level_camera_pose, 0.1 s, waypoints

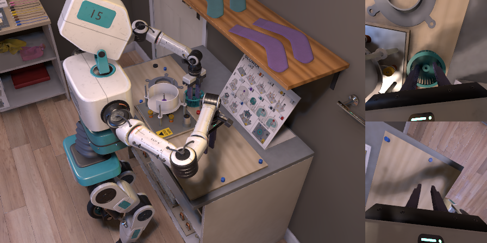R 113 1196 1094, 0 100 0, -70 0 -72, 33. L 64 1310 1559, 0 100 0, 69 0 72, 45. Base. Camera 2142, 0 69 72, 100 0 0
R528799524500600500430500428033 L516828640500600500569500572045 B500500500

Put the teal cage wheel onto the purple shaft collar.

R528799523 L516827640500600500569500572005
